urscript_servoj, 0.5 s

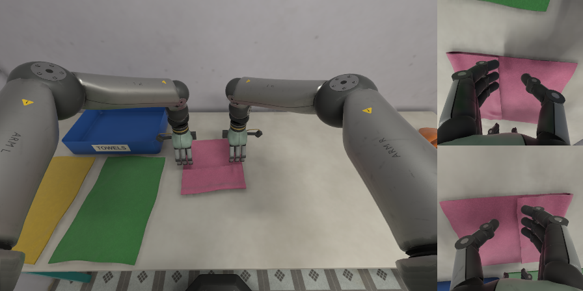R joints 95 5 -119 59 -69 21 -38, 623 -71 64, -6 1 -100, -100 -7 6, 39, tips 0 -29 145, 23 28 147, 0 28 147, -23 27 147. L joints 99 15 -125 72 -63 22 -27, 608 138 64, -7 -1 -100, 100 7 -7, 39, tips 0 29 145, 23 -27 147, 0 -28 147, -23 -28 147. Torso joints 739. Base. Head 0 48. Camera 136 1 664, 67 0 -75, 0 -100 0
servoj([1.6509, 0.0906, -2.0745, 1.0368, -1.2013, 0.3697, -0.6643]) # right
rq_move(176) # right
set_thumb([0.000, -0.029, 0.145]) # right
set_index([0.023, 0.028, 0.147]) # right
set_middle([0.000, 0.028, 0.147]) # right
set_ring([-0.023, 0.027, 0.147]) # right
servoj([1.7344, 0.2549, -2.1823, 1.2556, -1.0989, 0.3784, -0.4790]) # left
rq_move(176) # left
set_thumb([0.000, 0.029, 0.145]) # left
set_index([0.023, -0.027, 0.147]) # left
set_middle([0.000, -0.028, 0.147]) # left
set_ring([-0.023, -0.028, 0.147]) # left
set_torso([0.739])
set_base([0.000, 0.000, 0.0000])
set_head([-0.0016, 0.8371])

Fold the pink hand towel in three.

servoj([1.6926, 0.0780, -2.0736, 0.9947, -1.2019, 0.3729, -0.6876]) # right
rq_move(157) # right
set_thumb([0.000, -0.033, 0.145]) # right
set_index([0.023, 0.032, 0.147]) # right
set_middle([0.000, 0.031, 0.147]) # right
set_ring([-0.023, 0.031, 0.147]) # right
servoj([1.7753, 0.2447, -2.1771, 1.2174, -1.1051, 0.3790, -0.5020]) # left
rq_move(157) # left
set_thumb([0.000, 0.033, 0.145]) # left
set_index([0.023, -0.032, 0.147]) # left
set_middle([0.000, -0.032, 0.147]) # left
set_ring([-0.023, -0.032, 0.147]) # left
set_base([0.000, 0.000, 0.0001])
